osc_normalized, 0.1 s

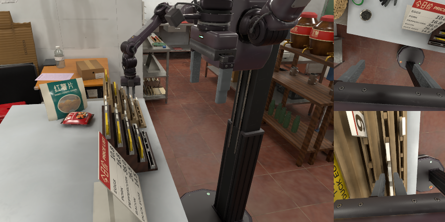R 390 -443 139, 0 0 -100, -99 11 0, 19. L 406 452 547, 0 0 -100, 0 -100 0, 110. Base. Camera 664 895 743, -31 -83 -46, -94 34 3

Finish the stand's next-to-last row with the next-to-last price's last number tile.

[0.002, 0.007, 0.001, 0.000, 0.000, 0.000, 0.66, 0.000, 0.000, 0.000, 0.000, 0.000, 0.000, -1.00, 0.000, 0.000, 0.000]
